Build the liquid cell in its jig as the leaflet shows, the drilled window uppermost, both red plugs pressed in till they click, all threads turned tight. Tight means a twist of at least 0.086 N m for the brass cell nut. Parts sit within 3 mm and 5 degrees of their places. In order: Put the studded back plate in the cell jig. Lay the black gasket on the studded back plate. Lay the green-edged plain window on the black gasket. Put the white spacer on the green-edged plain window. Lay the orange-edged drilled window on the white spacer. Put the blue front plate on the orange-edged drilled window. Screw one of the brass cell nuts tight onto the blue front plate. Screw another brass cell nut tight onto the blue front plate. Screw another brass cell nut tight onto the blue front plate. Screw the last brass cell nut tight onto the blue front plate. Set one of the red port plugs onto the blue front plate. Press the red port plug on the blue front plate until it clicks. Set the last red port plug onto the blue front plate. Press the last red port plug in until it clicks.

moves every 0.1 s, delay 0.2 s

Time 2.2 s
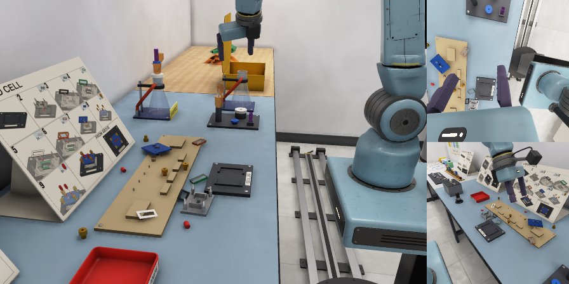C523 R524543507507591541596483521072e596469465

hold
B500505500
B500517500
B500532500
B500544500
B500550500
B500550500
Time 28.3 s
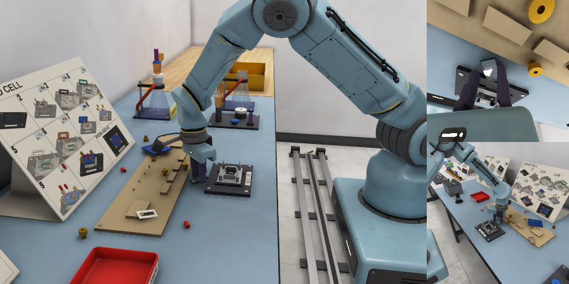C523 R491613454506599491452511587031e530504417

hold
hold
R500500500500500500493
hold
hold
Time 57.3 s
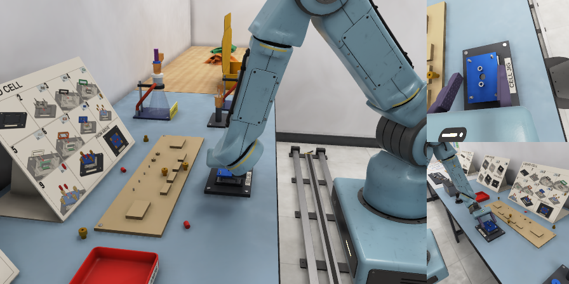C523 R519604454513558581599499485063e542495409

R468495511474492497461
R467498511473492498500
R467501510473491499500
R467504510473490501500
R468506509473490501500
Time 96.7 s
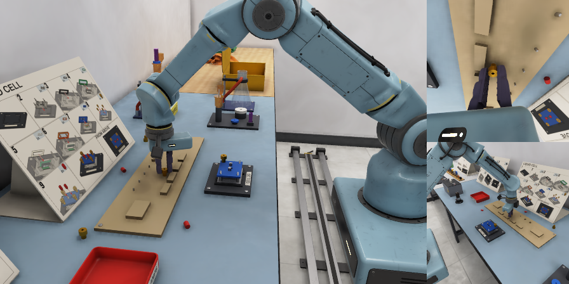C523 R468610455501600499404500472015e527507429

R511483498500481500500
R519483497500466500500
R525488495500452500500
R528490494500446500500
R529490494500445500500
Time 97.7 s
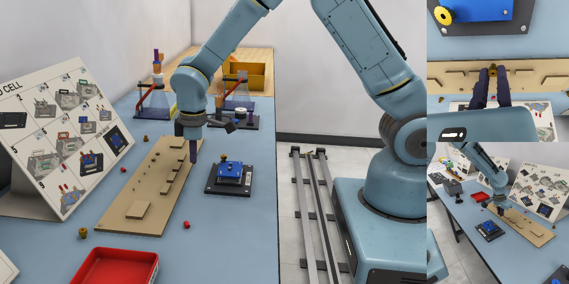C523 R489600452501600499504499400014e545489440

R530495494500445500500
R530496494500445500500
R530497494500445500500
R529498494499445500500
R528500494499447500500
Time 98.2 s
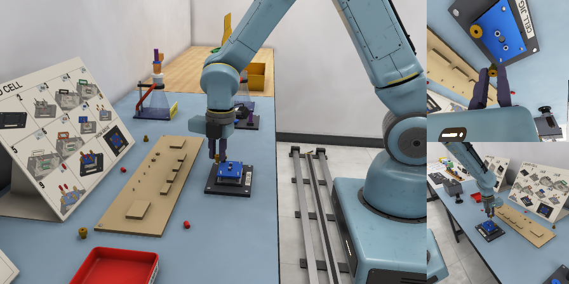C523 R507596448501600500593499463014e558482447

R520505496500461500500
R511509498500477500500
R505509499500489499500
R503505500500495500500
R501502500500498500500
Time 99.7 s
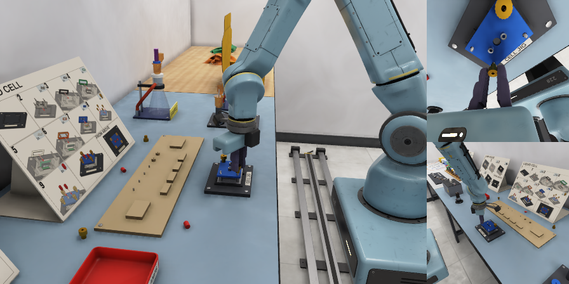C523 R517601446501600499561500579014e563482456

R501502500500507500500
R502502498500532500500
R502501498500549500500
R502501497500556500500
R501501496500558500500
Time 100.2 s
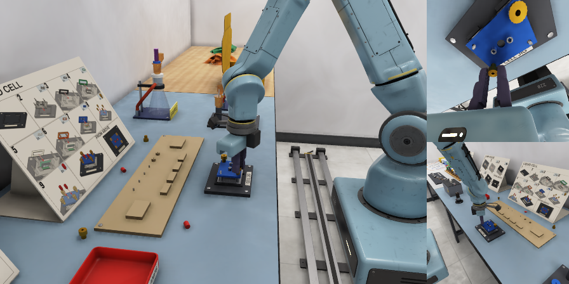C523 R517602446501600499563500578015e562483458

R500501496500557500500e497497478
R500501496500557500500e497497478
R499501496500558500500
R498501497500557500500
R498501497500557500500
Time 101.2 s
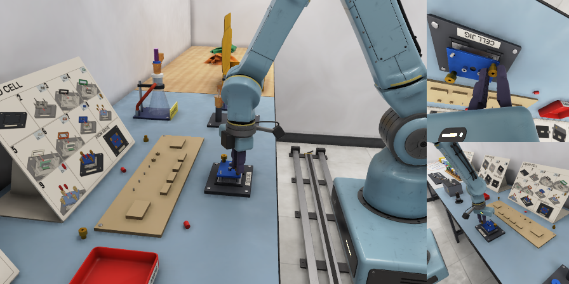C523 R516602443501600499530498405015e559480438

R497501501500557499500
R497501502500556500500
R497501503500558500500
R498501503500557500500e494505480
R499501503500557500500
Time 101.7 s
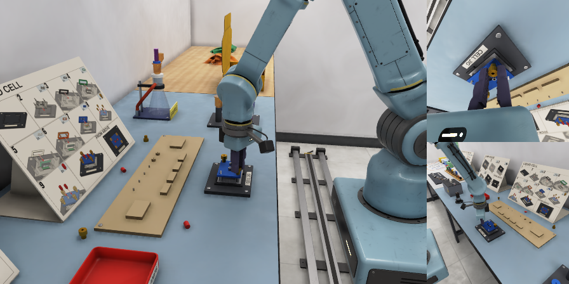C523 R515602444500600499438500422014e557481429

R500501503499557500500
R500501504499557500500
R501501503500557500500
R502501503500557500500
R503501503500557500500
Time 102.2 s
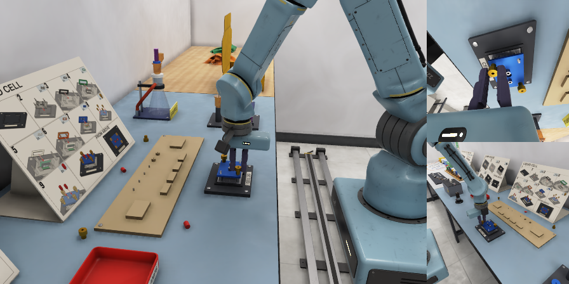C523 R514602446500600500404500528015e554484419

R503501502500556500500
R503501501500557500500
R503501500500556500500e491515470
R504501500500557500500
R504501499500557500500
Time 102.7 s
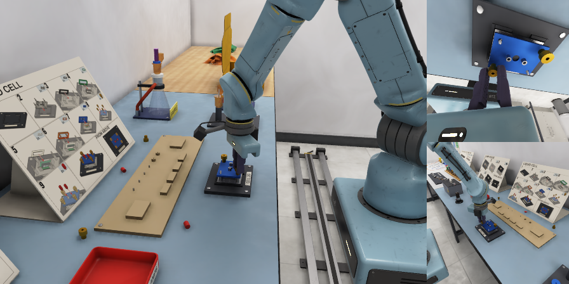C523 R516602447500600501479499598015e551488406

R503501498500555500500
R502501498500545500500
R502501499500532500500
R501501499500517500500
hold
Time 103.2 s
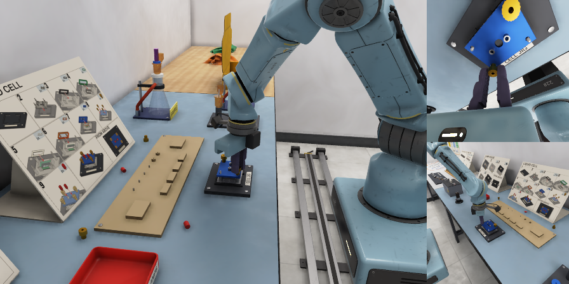C523 R517602446501600501567499574014e547498390

hold
R500501500500499500510
R500501500500499500506
hold
R500500500
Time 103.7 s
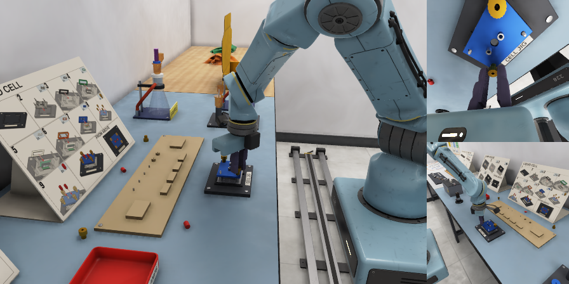C523 R518602446501600501574499567018e546500387

hold
hold
R500500500500498500500
R499499502500487500500
R499499504500474500500
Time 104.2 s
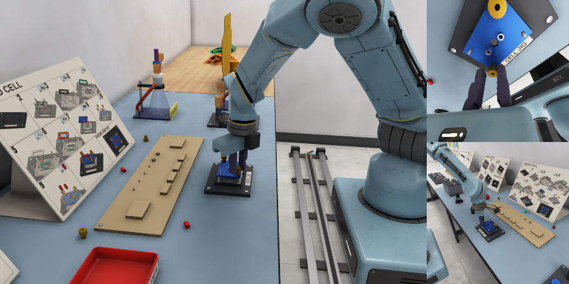C523 R518602446501600501574499568021e546500388

R498499504500460500500
R497500502500450500500
R496500501500445500500
R495500500500444500500
R495500499500445500500
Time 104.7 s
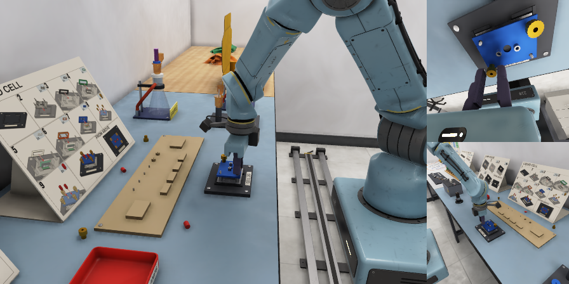C523 R516602448500600501515499599021e548494397

R496500499500444500500
R497499498500445500500
R497499497500445500500
R497500496500445500500
R498500496500445500500
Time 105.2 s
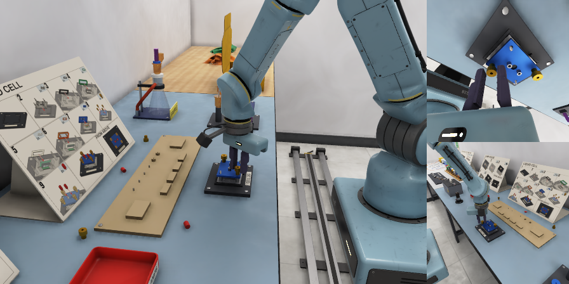C523 R514602447500600500421500562021e552486412

R499500496500444500500
R500500496500444500500
R501501495500445500500
R503500496500444500500
R504500496500445500500
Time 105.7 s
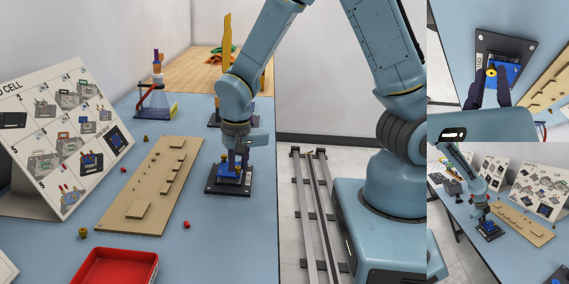C523 R514602444500600499407500462021e555483423

R503500497500445500500
R504500498501444500500
R504500499501445500500
R505500500500445500500
R504500501500444500500
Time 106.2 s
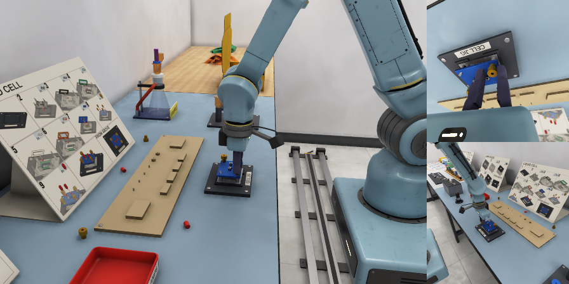C523 R516602443501600499486500401021e557481432

R504500502500444500500
R504500502500444500500
R504500503500445500500
R503500504500444500500
R501500504500444500500
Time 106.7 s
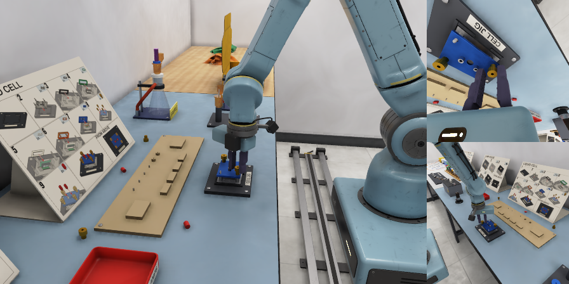C523 R517602443501600500572499431021e560480441

R500500504500445500500
R500500505500444500500
R499500505500445500500
R498500504500446500500
R497500503500447500500
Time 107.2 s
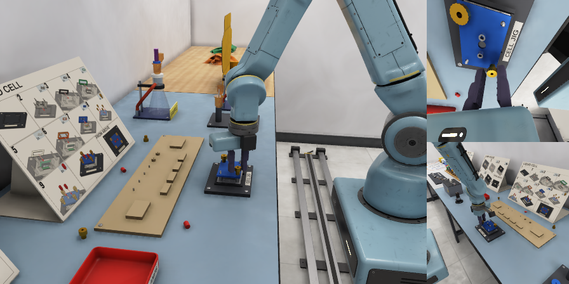C523 R518602446501600500592500539021e562481451

R497500502500456500500
R497500500500469499489
R498500499500483500500
R500501500500494500500
hold
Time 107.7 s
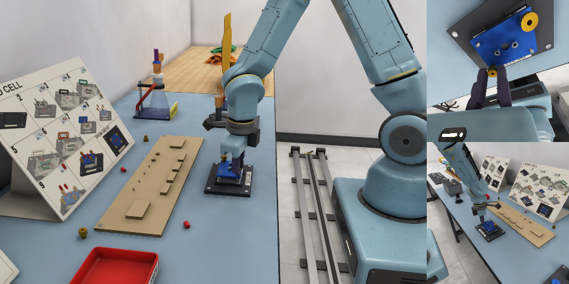C523 R517602447500600500540500592017e562483459

R501501500500503499500
R501501499500513500500
R501501499500525500490
R502501498500539500500
R502501497500551500500
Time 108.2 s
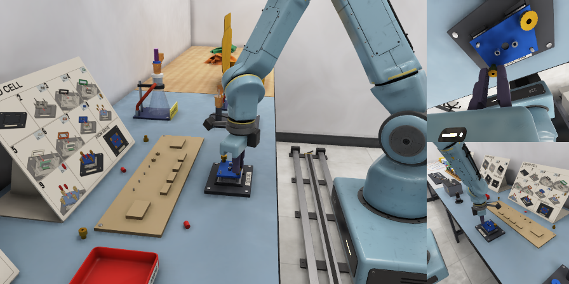C523 R517602447500600500546500589015e562483459

R502501496500557500500
R501501496500557500500
R500501496500557500500
R499501496500557500500
R498501497500558500500e495499478
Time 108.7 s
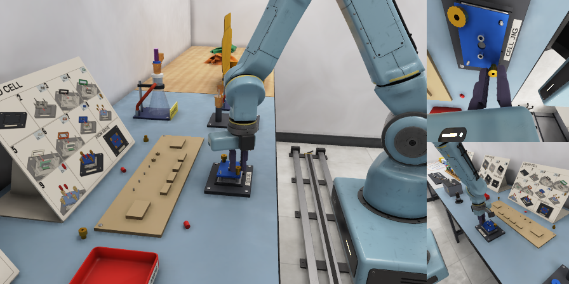C523 R518602445501600500599499513015e561481451

R498501497500558500500
R497501498500557500500
R496501498500558500500
R496501499500557500500
R496501500500558500500
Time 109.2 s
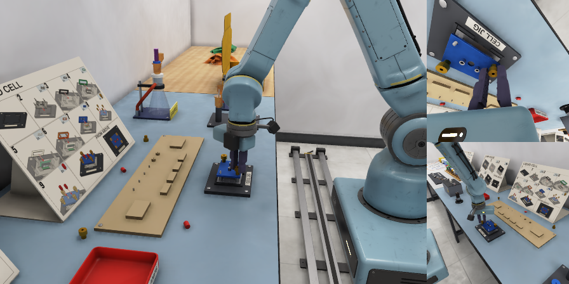C523 R517602444501600499567498426014e560480440

R496501500500558500500
R496501501500557500500
R496501502500556500500
R497501503500556500500
R497501504500557500500
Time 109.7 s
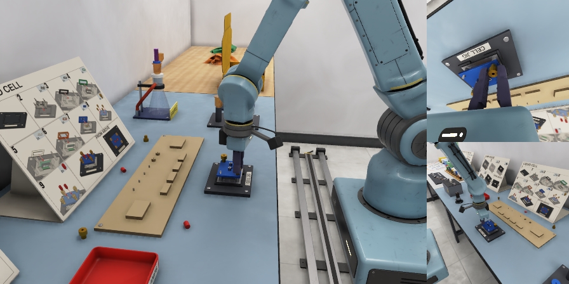C523 R515602443501600499457500410014e557481432

R498501504500557500500
R499501504500558500500
R500501504500558500500
R500501504500557500500e493507477
R501501504500556500500e493508476
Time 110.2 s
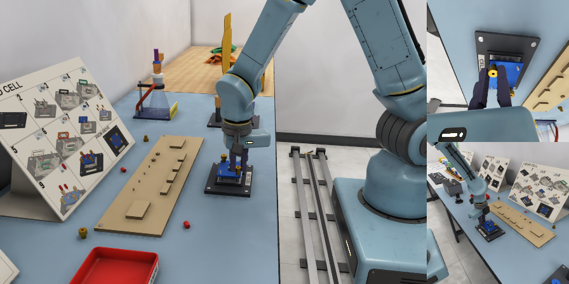C523 R514602445500600499401500483014e555483422

R502501503500557500500
R503501503500558500500
R503501502500557500500
R503501501500556500500
R503501500500556500500
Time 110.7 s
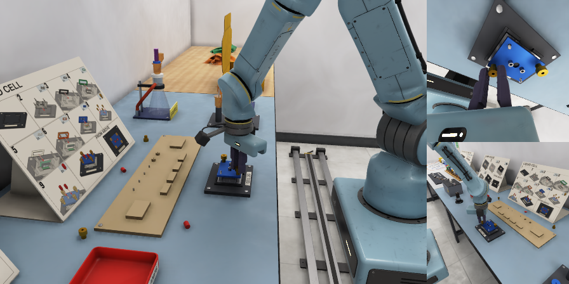C523 R515602447500600500447500585015e552487410

R503501500500556500500
R503501499500556500500
R503501499501555500500
R502501498501544500500
R501501498500532500500
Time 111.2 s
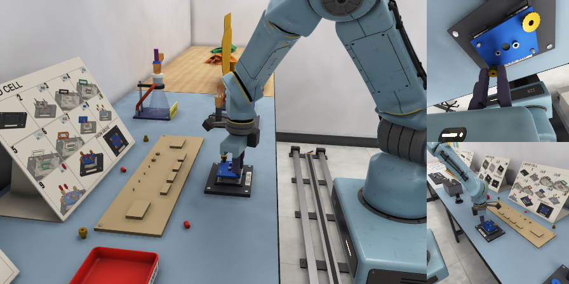C523 R517602447501600501548499588015e548495394

R500501499500517500500
hold
R500501500
hold
R500501500500499500510
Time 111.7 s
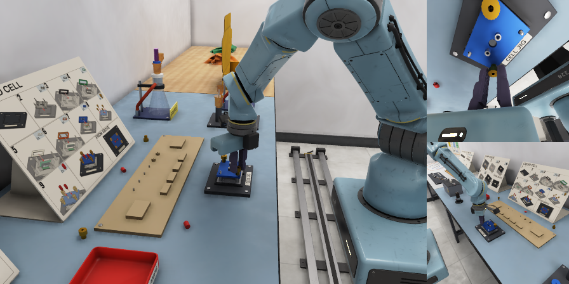C523 R517602447501600501579499561014e546502386

R500501500500499500506
hold
hold
R500500500500498500500
R500500501500488500500
R500500502500475500500
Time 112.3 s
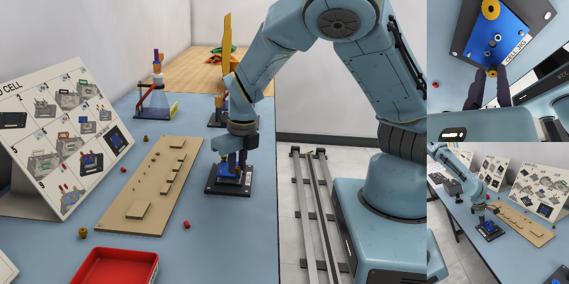C523 R517602447501600501579499562021e546502386

R499499503500460500500
R497499503500450500500
R495500502500444500500
R495500501500444500500
R496500500500443500500
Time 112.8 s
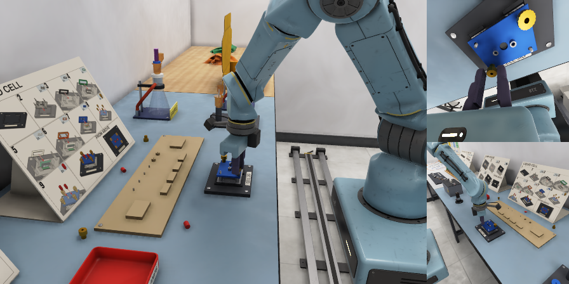C523 R517602447500600501533499594021e548495395

R496500499500444500500
R496500498500444500500
R496499497500444500500
R497499496500443500500
R498500496500444500500
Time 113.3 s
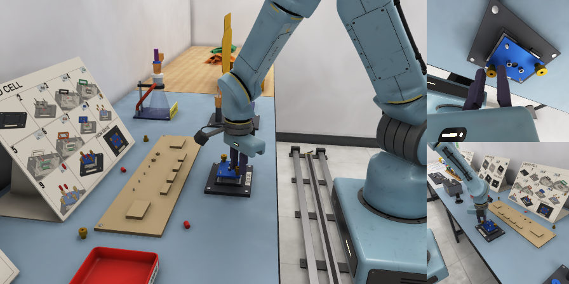C523 R514602447500600500434500575021e552487410

R500501496500445499500
R500500495500444499500
R501500495500444500500
R502500496500444500500
R503500497500443500500
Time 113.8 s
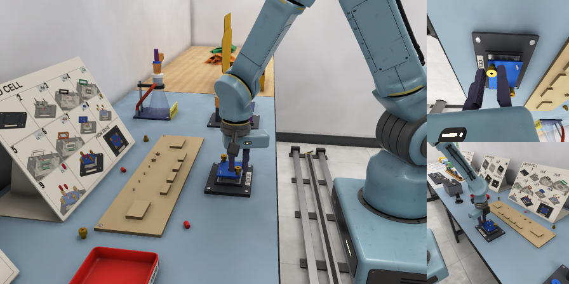C523 R514602445501600499403501478021e554483422

R503500497500444500500
R504500498500444500500
R505500498500445500500
R505500499500443500500
R504500501500443500500
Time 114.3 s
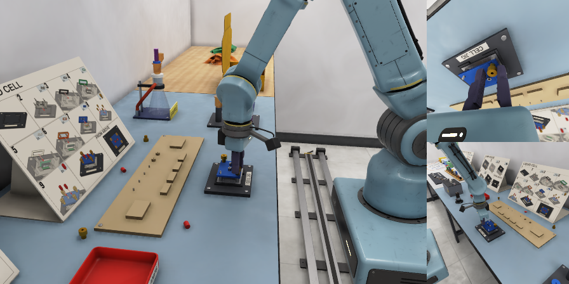C523 R515602443501600499472499404021e557481431

R504500502500444500500
R504500502500444500500
R504500503500444500500
R503500504500444500500
R502500504500445500500
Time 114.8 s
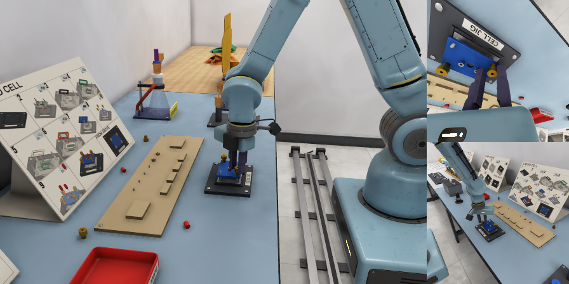C523 R517602443502600500570498429021e559480440

R500500504500444500500
R499500505500443500500
R499500505499444500500
R499500504499445500500
R497500504500446500500
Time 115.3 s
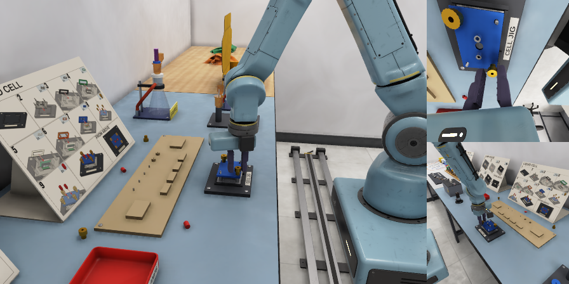C523 R518602445501600500596499528021e561481450

R497500502500455500500
R497501500500468500489
R498500499500483500500
hold
hold
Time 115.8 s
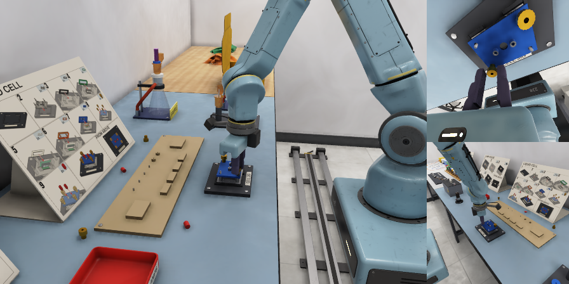C523 R517602447500600500540500592019e562483459

R501500500500503500500
R501500499500512500500
R501501499500524500490
R502501498500539500500
R502501497500551500500
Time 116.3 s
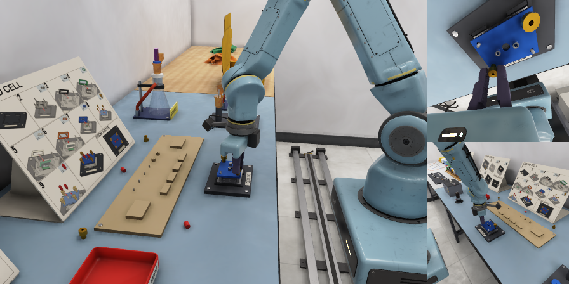C523 R517602447500600500542500591015e562483459

R501501497500556500500
R501501496500557500500
R500501496500557500500
R499501496500556500500
R498501497500557500500
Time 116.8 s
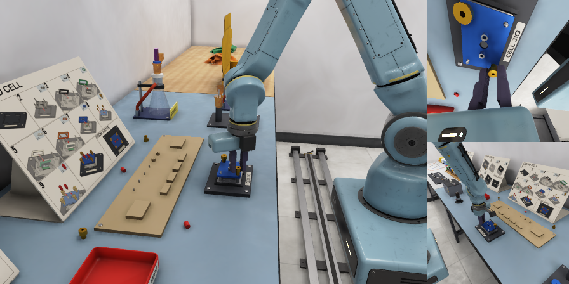C523 R518602445501600500598499522014e561481450

R497501497500558500500
R497501498500557500500e494500479
R496501498500557500500
R496501499500556500500
R496501500500557500500
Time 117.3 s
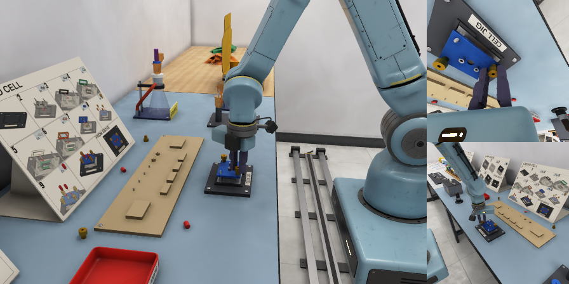C523 R517602444501600499574499432014e559480440

R496501501500557500500
R496501501500556500500
R496501502500556500500
R497501503500556500500
R497501503500556500500
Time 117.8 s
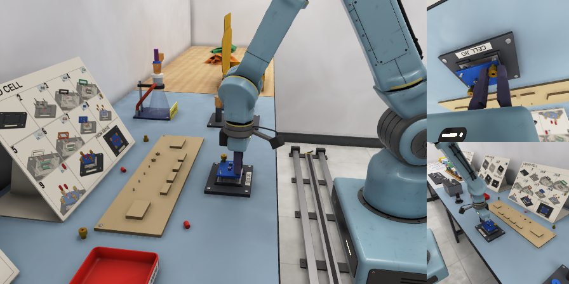C523 R515602443501600499466500406014e557481431

R498501504500557500500
R499501504500556500500
R500501504500557500500
R500501504500557500500
R501501503500556500500
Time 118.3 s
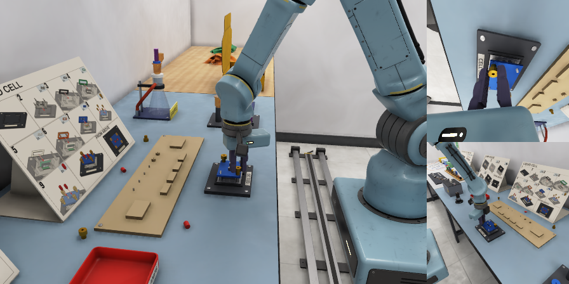C523 R514603445501600500401500484014e555483422

R502501503500556500500
R503501502500557500500
R503501502500556500500e493512472
R503501501500557500500
R503501500500556500500
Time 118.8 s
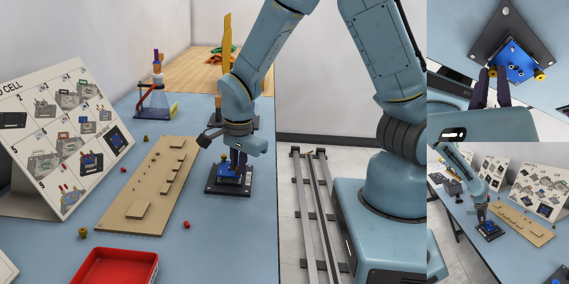C523 R515603447500600500430500571015e552487410

R503501500500557500500
R503501499501557500500
R503501498501555500500
R502501498500544500500
R501501498500531500500
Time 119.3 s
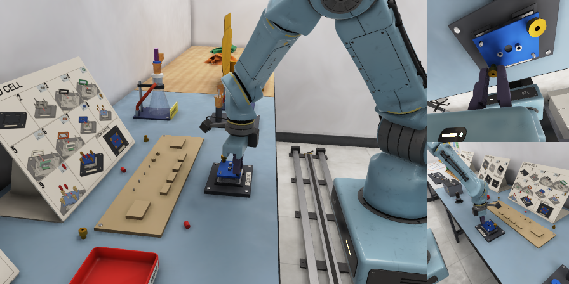C523 R517603447501600501540499592015e548496394

R500501499500517500500
hold
hold
R500501500500499500510
R500501500500499500506
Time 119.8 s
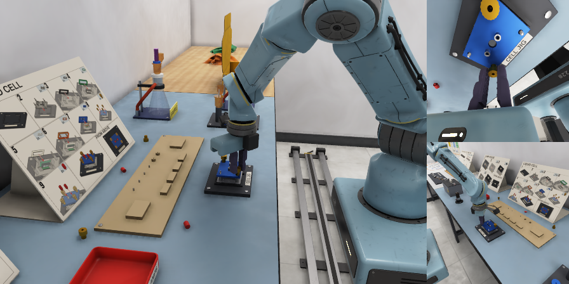C523 R517603446501600501579499561014e545502386

hold
hold
R499500500500497500500
R500499501500487500500
R500499502500473500500
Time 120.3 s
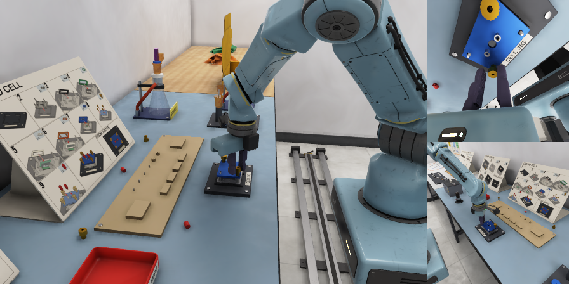C523 R517603447501600501579499561021e545502386

R499500503500458500500
R497500503500447500500
R495499502500442500500
R495499501500442500500
R495500500500441500500
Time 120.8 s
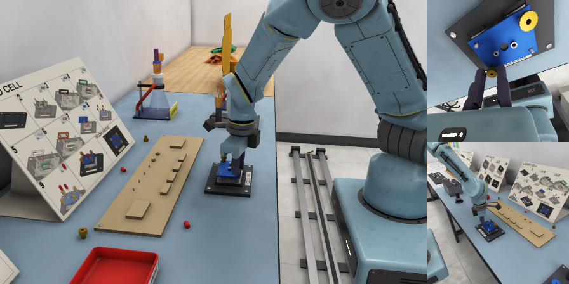C523 R517603447501600501530499595021e548495395

R496500499500441500500
R496500497500442500500
R496500497500442500500
R497500496500441500500
R499500496500441500500
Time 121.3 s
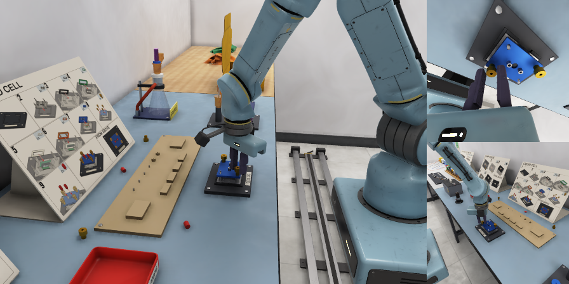C523 R514603447500600500428500570021e552487411

R500500495500442499500
R501500495500442499500
R502500495500442500500
R503500496500442500500
R503500497500441500500
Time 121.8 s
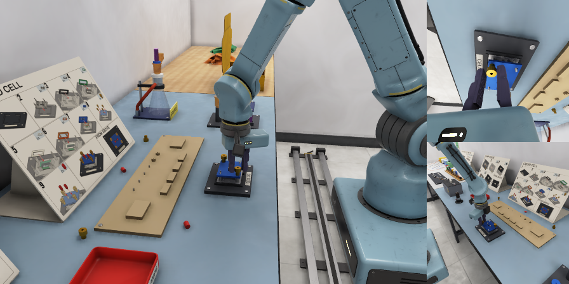C523 R514603444501600499406501466021e555483423

R503500498500442500500
R505500499500441500500
R505500499500441500500
R504500500500442500500
R504500501500442500500
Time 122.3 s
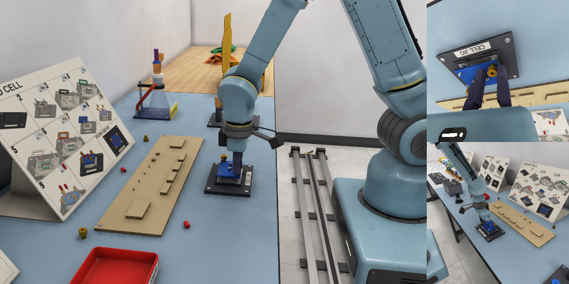C523 R516603443501600499489499401021e557481433

R505500502500442500500
R504500503500442500500
R502500504500442500500
R502500505500441500500
R501500505500442500500
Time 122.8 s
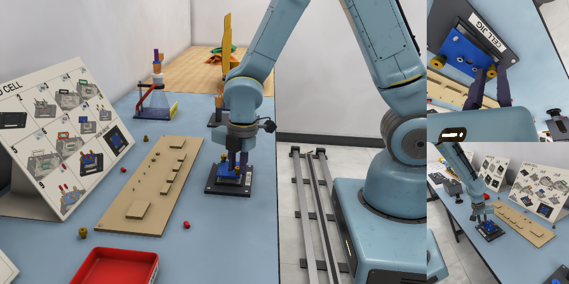C523 R518602443502600500584499445021e560480442

R500500505500443500500
R498500503500454500500
R498500502500468500489
R498500500500483500500
hold
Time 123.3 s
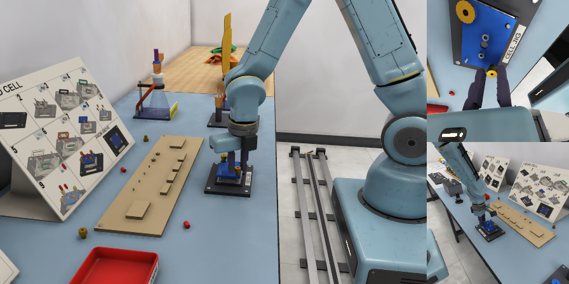C523 R518602446501600500590499545021e561481452

hold
R500500500499502500500
R500501499499512500500
R499501498500525500490
R499501497500540500500
